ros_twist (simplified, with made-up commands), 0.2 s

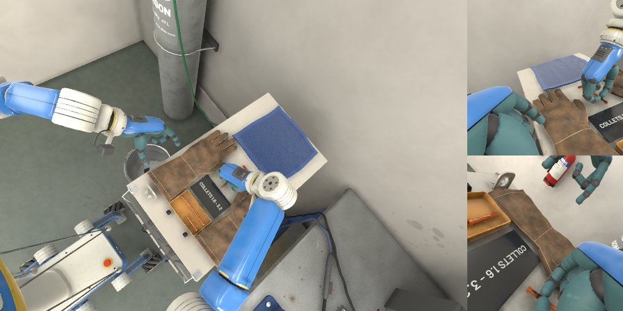R 661 -141 9, 0 0 -100, -13 99 0, 0, tips 18 37 106, 19 53 108, 7 44 65. L 548 25 93, 0 -50 -87, -100 0 0, 57, tips 15 2 125, 15 -96 126, 6 -44 74. Base. Camera 453 -176 728, 36 11 -92, 75 -63 22

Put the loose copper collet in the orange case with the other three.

right_twist: {linear: {x: -0.017, y: 0.003, z: 0.045}, angular: {x: -0.01, y: 0.03, z: -0.18}}
right_gripper: {position: 0.000}
right_thumb: {thumb_x: 0.000, thumb_y: 0.000, thumb_z: 0.000}
right_index: {index_x: 0.000, index_y: 0.000, index_z: 0.000}
right_middle: {middle_x: 0.000, middle_y: 0.000, middle_z: 0.000}
left_twist: {linear: {x: 0.000, y: 0.000, z: 0.000}, angular: {x: 0.00, y: 0.00, z: 0.00}}
left_gripper: {position: 0.057}
left_thumb: {thumb_x: 0.000, thumb_y: 0.000, thumb_z: 0.000}
left_index: {index_x: 0.000, index_y: 0.000, index_z: 0.000}
left_middle: {middle_x: 0.000, middle_y: 0.000, middle_z: 0.000}
cmd_vel: {linear: {x: 0.000, y: 0.000}, angular: {z: 0.00}}
